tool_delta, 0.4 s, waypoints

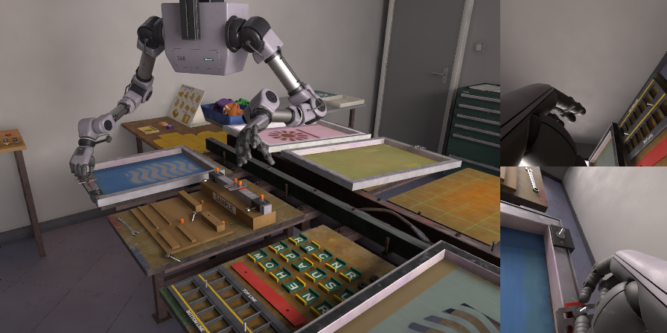R -661 630 1462, 1 100 0, -9 0 -100, 6, tips 15 32 108, 22 62 110, 5 44 74, -11 40 66, -27 37 60. L 18 386 1028, 29 74 -61, 71 26 65, 96, tips 15 12 123, 26 -105 124, 5 -106 125, -16 -106 122, -40 -102 103. Base. Camera 668, 0 36 93, 100 0 0

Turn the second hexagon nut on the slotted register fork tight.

R500500500500500492494t500505500i500493500m500500500r500500500l500500500 L500500500 B500500500
